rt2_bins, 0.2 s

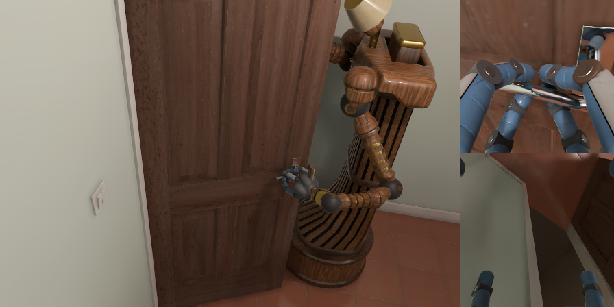R 719 -320 1379, -6 9 -99, 9 99 9, 195, tips 0 -110 179, 109 0 179, 0 109 179, -109 0 179. L 334 447 1022, 69 -70 -18, -45 -61 65, 15, tips 0 17 179, 17 -1 179, -1 -18 179, -17 1 178. Camera 372 1924 2239, 13 -78 -61, -98 -19 5

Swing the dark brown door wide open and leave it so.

0 128 128 128 128 128 128 0 128 128 128 128 128 128 128 128 128 128 128 128 117 164 128 130 124 136 238 128 129 128 128 128 128 128 128 128 128 128 128
